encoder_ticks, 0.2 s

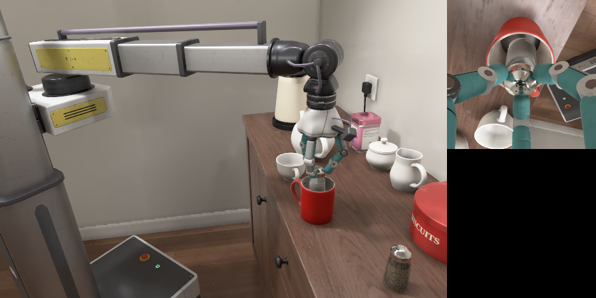R joints 78 183 193 0 -90 158, 214 -799 975, 0 0 -100, -55 83 1, 28, tips 0 -23 146, 18 11 146, -20 11 146. Torso joints 741. Camera -417 -1090 1348, 67 61 -42, 65 -76 -8
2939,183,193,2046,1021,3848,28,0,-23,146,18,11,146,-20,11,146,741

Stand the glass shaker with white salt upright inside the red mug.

2939,183,193,2045,1021,3848,14,0,-15,143,7,4,141,-9,6,142,713
